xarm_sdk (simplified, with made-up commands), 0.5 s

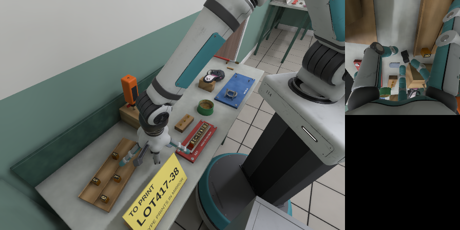R 582 -19 850, 1 -19 -98, 0 -98 19, 43, tips 0 -30 146, 111 -36 131, 17 24 146, -17 24 146, -112 -36 130. Base. Camera 619 338 1379, -19 -68 -71, -97 23 4
arm.set_servo_cartesian([581.8, -19.1, 849.7, 169.1, -0.4, -0.1])
arm.set_gripper_position(232)
arm.move_thumb(0.0, -29.6, 146.2)
arm.move_index(111.4, -36.2, 130.6)
arm.move_middle(17.4, 24.2, 146.1)
arm.move_ring(-17.2, 23.9, 146.4)
arm.move_little(-111.7, -36.5, 130.2)
base.move(0.0, 0.0, 0.0)

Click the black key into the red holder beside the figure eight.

arm.set_servo_cartesian([582.4, -35.8, 870.3, 173.4, 0.9, 17.3])
arm.set_gripper_position(234)
arm.move_thumb(0.0, -29.1, 146.1)
arm.move_index(113.2, -36.8, 128.5)
arm.move_middle(16.9, 23.8, 146.1)
arm.move_ring(-17.2, 24.1, 146.3)
arm.move_little(-112.3, -36.5, 129.3)
base.move(0.1, -0.2, 0.0)
